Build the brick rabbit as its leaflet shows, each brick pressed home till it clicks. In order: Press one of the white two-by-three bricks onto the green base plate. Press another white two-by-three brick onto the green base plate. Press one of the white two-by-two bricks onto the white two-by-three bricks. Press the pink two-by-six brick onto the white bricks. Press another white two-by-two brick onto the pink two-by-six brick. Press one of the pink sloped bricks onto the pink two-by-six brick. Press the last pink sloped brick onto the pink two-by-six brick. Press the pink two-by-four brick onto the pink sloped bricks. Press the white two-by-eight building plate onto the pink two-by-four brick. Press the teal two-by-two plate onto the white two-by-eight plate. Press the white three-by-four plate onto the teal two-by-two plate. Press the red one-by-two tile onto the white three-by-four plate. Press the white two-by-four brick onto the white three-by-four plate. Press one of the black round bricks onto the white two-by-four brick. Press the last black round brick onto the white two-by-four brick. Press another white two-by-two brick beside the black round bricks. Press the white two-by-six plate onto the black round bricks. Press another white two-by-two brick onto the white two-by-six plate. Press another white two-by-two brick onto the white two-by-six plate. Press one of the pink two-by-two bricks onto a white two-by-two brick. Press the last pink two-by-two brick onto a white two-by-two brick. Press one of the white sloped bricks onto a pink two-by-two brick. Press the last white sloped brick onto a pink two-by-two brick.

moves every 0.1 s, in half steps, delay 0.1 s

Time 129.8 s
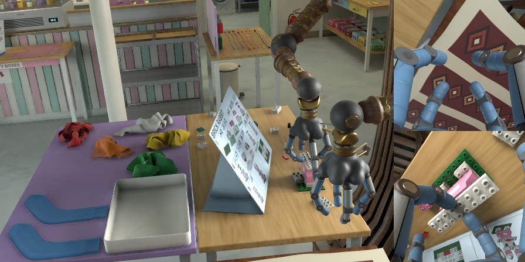C524 R585706622501600500400501499025t500479663i616500677m500523663r384500677e581623726 L584689518500600500600500491061t500540679i540500679m500460679r460500679e686601537

R502502503
hold
R501502502
hold
R503502501
R504502502
R505502504
R503502505
hold
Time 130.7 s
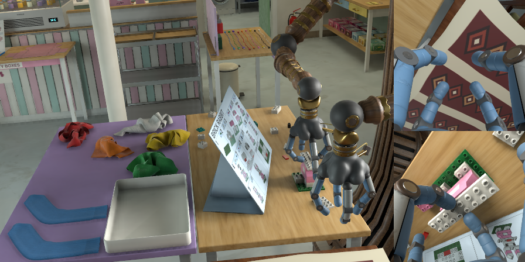C524 R585706622501600500400501499025t500479663i616500677m500523663r384500677e581623726 L584689518500600500600500491061t500540679i540500679m500460679r460500679e686601537

R502504503
hold
hold
R501508502t500511492i504500498m500482488r496500498
R501514502t500517486m500473478
R501520502t500519484i502500499m500470476r498500499
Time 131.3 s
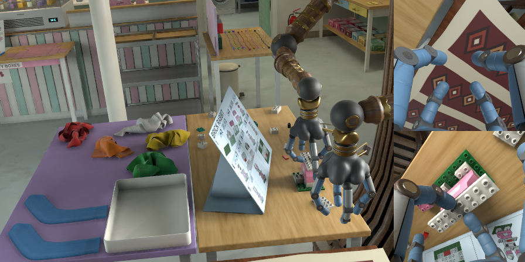C524 R585706622501600500400501499025t500479662i616500677m500523663r384500677e581623726 L584688518500600500600500491061t500540679i540500679m500460679r460500679e686601537

R501524502i499500500r501500500
R502526503i498500501r502500501e505502492
R504526502t500520485i498500501r502500501e505500492
R504526502
R504524502
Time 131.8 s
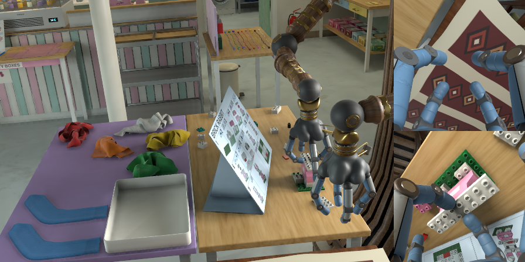C524 R585707622501600500400501499026t500478661i617500676m500523661r383500677e581623726 L585688519500600500600500491061t500540679i540500679m500460679r460500679e686601537

R502510503
R502498503
R502498503
hold
hold
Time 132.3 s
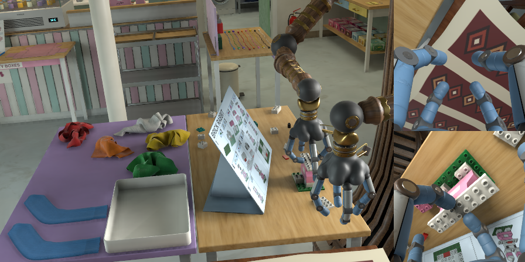C524 R585707622501600500400501499025t500478662i616500677m500523662r384500677e581623726 L584689518500600500600500491061t500540679i540500679m500460679r460500679e686601537

hold
hold
hold
R501498502
R502496499
R505496497500502500500
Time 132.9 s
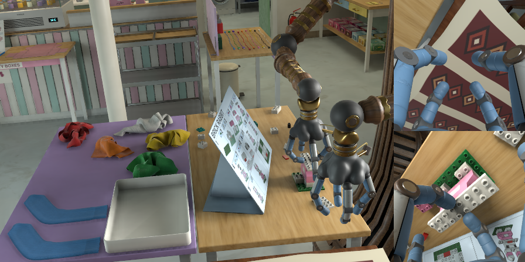C524 R585707622501600500400501499025t500478663i616500677m500522663r384500677e581623726 L584688518500600500600500491061t500540679i540500679m500460679r460500679e686601537

R511496495
R522498490500502500500
R528498484500504500500
R533498481498506501500
R536498479498506501500e509498470
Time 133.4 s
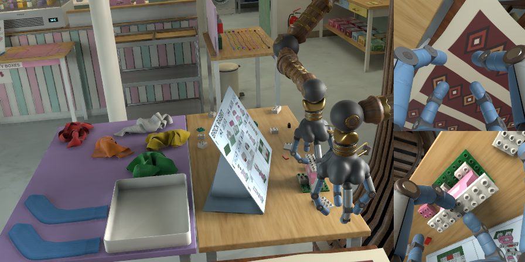C524 R589707619502600500400502502024t500478663i616500677m500522663r384500677e583624723 L584688518500600500600500491061t500540679i540500679m500460679r460500679e686601537

R533496481500504500500
R528498481500504500500
R521500489
R516500495
R508500497
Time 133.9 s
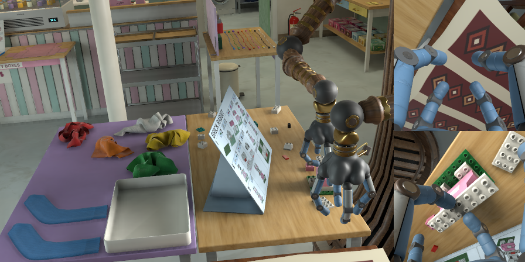C524 R597707614501600500400501506024t500478663i616500677m500522663r384500677e586624717 L584688518500600500600500491061t500540679i540500679m500460679r460500679e686601537

R503500501
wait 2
Rt500511492m500484489
Rt500500501m500499500
Rt500499500m500501500
Rt500498500m500502500
Rt500497500m500503500
Rt500496500m500504500
Rt500493500i512500494m500507500r488500494
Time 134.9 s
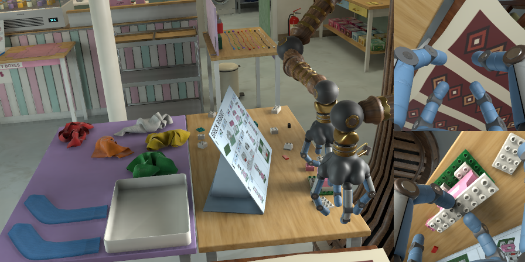C524 R597707613501600500400501506028t500476663i616500677m500524663r384500677e586624717 L584689518500600500600500491061t500540679i540500679m500460679r460500679e686601537

Ri517500491r481500489
Ri520500487r477500486
Ri515500489r484500489
Ri513500490r489500491
Ri509500493r494500495
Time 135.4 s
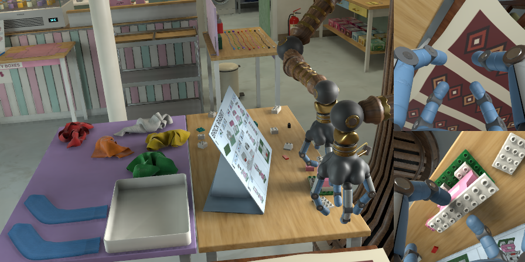C524 R597707613501600500400501506041t500469663i636500665m500531663r361500663e586624717 L584688518500600500600500491061t500540679i540500679m500460679r460500679e686601537

R502490506r496500496
R500476514i502500498
R492468536500498500500
R486466566500494500500r495500496e473500558
R480470590500490500500r495500496e470502579
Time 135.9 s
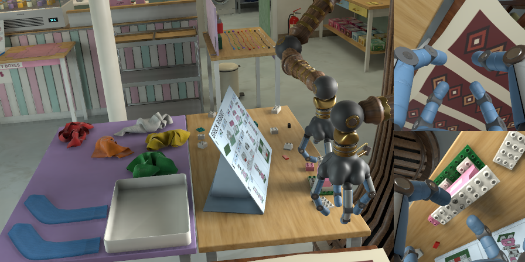C524 R596703617501600500400501505042t500469663i645500658m500531663r359500662e584624721 L584689518500600500600500491061t500540679i540500679m500460679r460500679e686601537

R476480602500488500500e475504590
R475488607502488499500e483506595
R475492607503488498500e487504594
R475496605502488499500e489498593
R473496606503490501500e490492595
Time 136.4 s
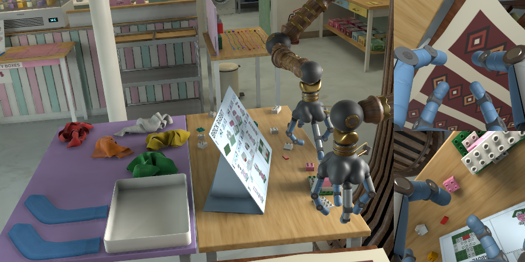C524 R590697644501600499400501494042t500469663i646500658m500531663r354500658e578626749 L584688519500600500600500491061t500540679i540500679m500460679r460500679e686601537

R472496607504490499500e495490594
R472498607503488498500e496484593
R469500606502488499500e497478595
R466500606503488501500e501474593
R463500605503488501500e504470590
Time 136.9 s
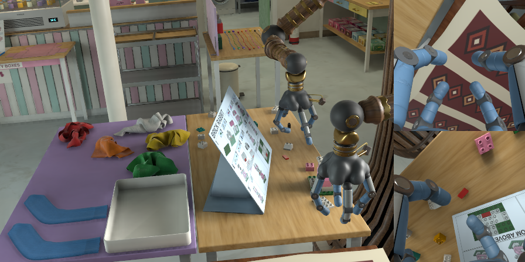C524 R582697672501600499401501484042t500469663i646500658m500531663r354500658e578623778 L584689518500600500600500491061t500540679i540500679m500460679r460500679e686601537

R461500602502490499500e506466589
R459502601502490499500e510466584
R455504599502490499500e512464581
R449506598502490499500e512462573
R444506594502490499500e514462565
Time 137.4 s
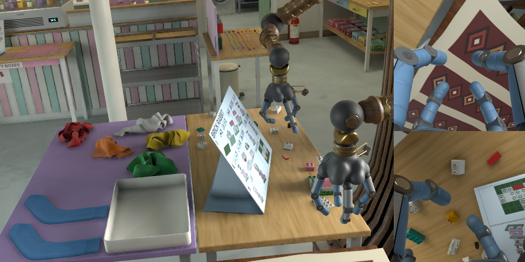C524 R570698700501600499404501473042t500469663i646500658m500531663r354500658e581614804 L584688518500600500600500491061t500540679i540500679m500460679r460500679e686601537

R441508589501492502500e514464558
R436510585501494502500e513466549
R431512581500494500500e509470539
R426514577500494500500e506472532
R423514572
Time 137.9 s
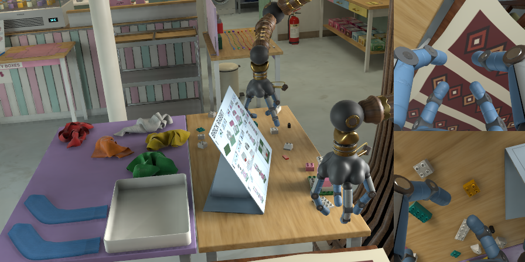C524 R553700724501600500406501465042t500469663i646500658m500531663r354500658e585604820 L584688518500600500600500491061t500540679i540500679m500460679r460500679e686601537

R419516567501498502500
R415518563501498502500
R413518557e486488493
R411520551e480490484
R407520548e479496475
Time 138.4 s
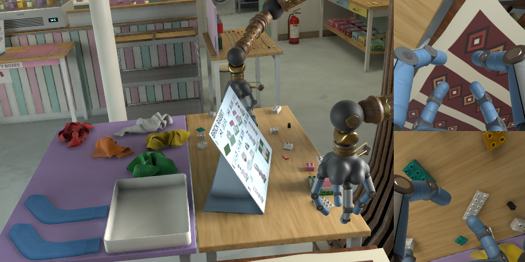C524 R529706742501600500407501463042t500469663i646500658m500531663r354500658e585599823 L584688518500600500600500491061t500540679i540500679m500460679r460500679e686601537

R407522544499502503500e475502466
R406522542e473506458
R407526537499504503500e469508449
R408526534e465510439
R419526529501504502500e467512435
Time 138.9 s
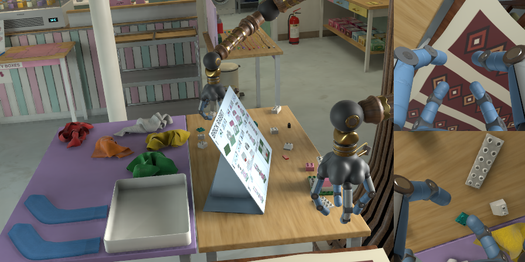C524 R503712754501600499407501465042t500469663i646500658m500531663r354500658e578600813 L584688518500600500600500491061t500540679i540500679m500460679r460500679e686601537

R434526524e473510436
R455522515501502504500
R477518508
R492512505
R499504503501500502500
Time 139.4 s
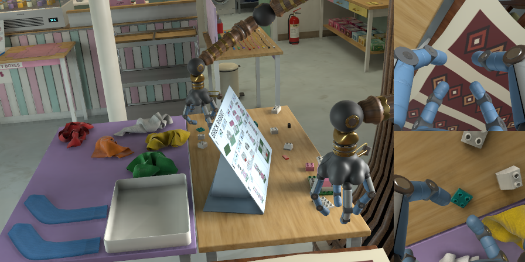C524 R486719760501600499406501467042t500469663i646500658m500531663r354500658e572602800 L584689518500600500600500491061t500540679i540500679m500460679r460500679e686601537

hold
hold
hold
R500504500501498502500
R497510499501494502500
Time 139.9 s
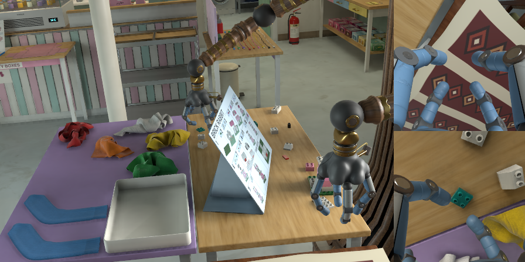C524 R486720760500600500406500467042t500469663i646500658m500531663r354500658e571603799 L584689518500600500600500491061t500540679i540500679m500460679r460500679e686601537

R496518498500494500500
R497524499500496500500
R500528500
R503528501
R501520502
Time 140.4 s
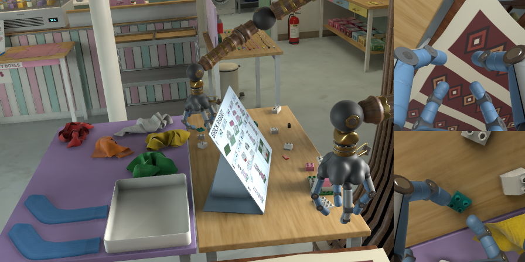C524 R484726759500600500407500463042t500469663i646500658m500531663r354500658e571606793 L584689518500600500600500491061t500540679i540500679m500460679r460500679e686601537

R501512502
hold
hold
R504504502
Rm501500500
Rt500503500m501498500
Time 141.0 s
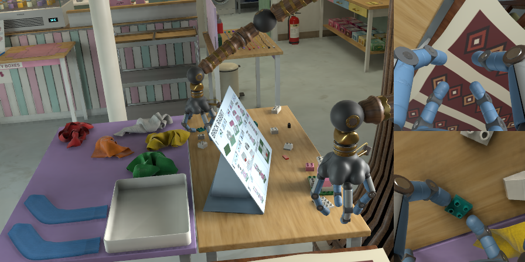C524 R484728759500600500407500463041t500470663i646500658m500531663r354500658e571607791 L584688518500600500600500491061t500540679i540500679m500460679r460500679e686601537

Rt500505500m500495500
R504502499
Rt500504501m500496501
Rt500504501m500496501
Rt500504501m500496501
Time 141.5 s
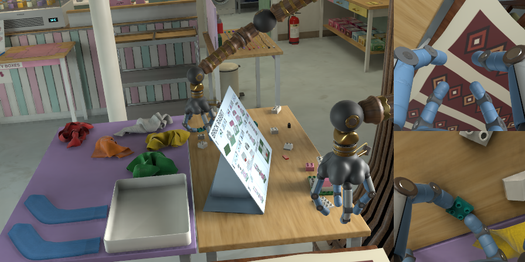C524 R484729759500600500407500463030t500476662i646500658m500525662r354500658e571608791 L584689518500600500600500491061t500540679i540500679m500460679r460500679e686601537

Rt500499500m501500500
Rt500501498i499500501m500497497r501500501
Rt500502498i495500505m500496497r504500503
R505496504i493500506r506500505
R505490504i492500506r506500505
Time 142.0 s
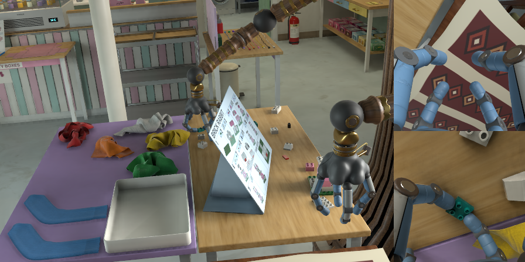C524 R484729759500600500407500463027t500477662i644500660m500524662r357500660e571608791 L584689518500600500600500491061t500540679i540500679m500460679r460500679e686601537

R514486503500498500500i496500504r508500506
R528480499t500502499i494500504m500497499r507500505e506488532
R549470492498498501500t500503498i492500505m500496498r507500505e517486558
R571464485i492500505m500495497r507500505e524484570
R590466480499498498500t500504498i492500505m500494497r508500505
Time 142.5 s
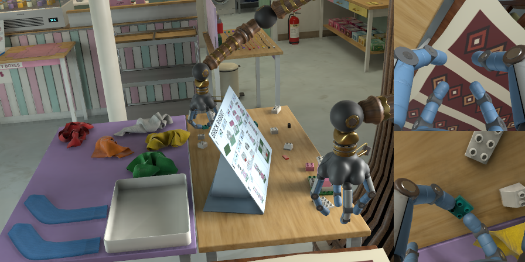C524 R492723758499600500408499462025t500478662i632500668m500523662r367500667e574605801 L584689518500600500600500491061t500540679i540500679m500460679r460500679e686601537

R598470474i493500504m500493496r507500504
R602474469t500505497i492500504m500492496r506500503e531496551
R602476467t500506496i492500504m500491495r507500504e527496542
R600478463i494500504r508500504e525498534
R600478459i495500503r507500504e521502525
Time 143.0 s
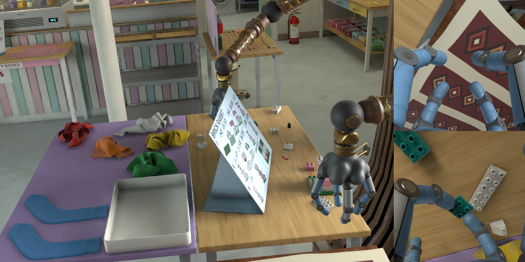C524 R519716749499600500408499461025t500478662i621500674m500523662r377500674e583603819 L584688518500600500600500491061t500540679i540500679m500460679r460500679e686601537

R598478453499502498500e517508515
R596478449499504498500e513512506
R592478443501504497500e507514496
R587478439501504497500e500518486
R581478433499506498500i498500501r501500500e496522476
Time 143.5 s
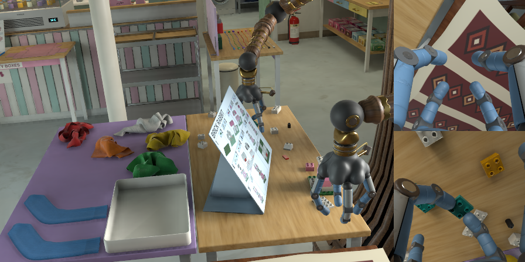C524 R545709734499600500407499463025t500478662i617500676m500523662r383500677e589605824 L584688518500600500600500491061t500540679i540500679m500460679r460500679e686601537

R577478428499508498500e492524469
R573480421499508498500
R568482417500508500500
R563484414500508500500
R558484410499508498500e480536429
